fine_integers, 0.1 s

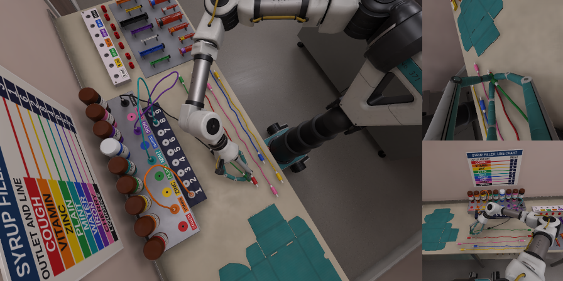R 436 16 51, -28 65 -70, 28 -64 -71, 9, tips 0 -9 198, 10 4 199, -12 4 199. Base. Camera 624 -16 784, -18 -20 -96, -88 48 7
43567,1555,5058,-23076,-4760,2015,885,0,-854,19800,1031,414,19898,-1209,429,19882,0,0,0

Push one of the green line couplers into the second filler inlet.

43584,1557,5073,-23072,-4759,2016,0,0,-53,19571,-854,-315,19096,649,-370,19172,-15,6,-1
